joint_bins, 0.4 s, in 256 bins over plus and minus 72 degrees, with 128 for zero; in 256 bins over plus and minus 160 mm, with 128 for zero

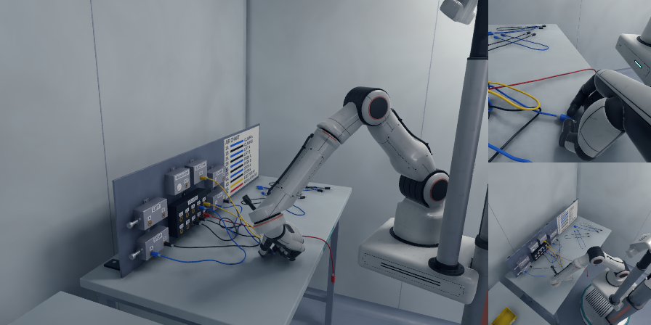R joints -60 38 102 -60 92 169, 429 301 854, 48 -14 -86, -30 -95 -1, 0, tips 24 51 154, 26 78 156, 9 64 90, -15 61 80, -32 60 73. Torso joints 517. Base. Camera -225 1230 1471, 62 -74 -26, -77 -64 1

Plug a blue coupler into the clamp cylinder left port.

128 128 129 129 127 129 1 128 124 129 128 132 130 128 128 128 128 128 128 127 128 128 128 128 128 128
